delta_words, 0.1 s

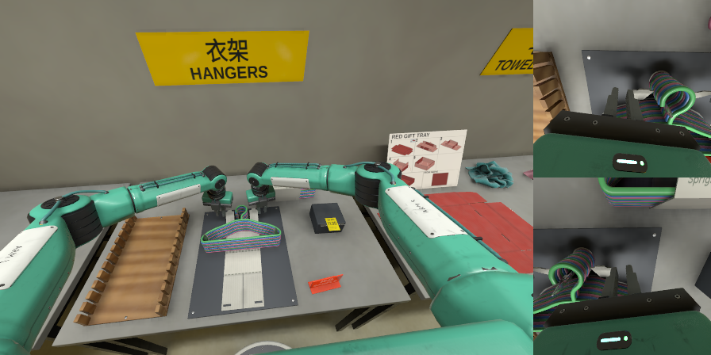R -19 673 516, 4 100 1, 96 -4 27, 16. L -196 673 498, -4 100 0, 100 4 -6, 15. Base. Camera 743, 0 68 73, 100 0 0

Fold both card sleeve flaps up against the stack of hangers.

R left 1 up 9 near 14 tipaway 0 open 1 L right 4 up 9 near 13 tipright 1 open 1 B500500500
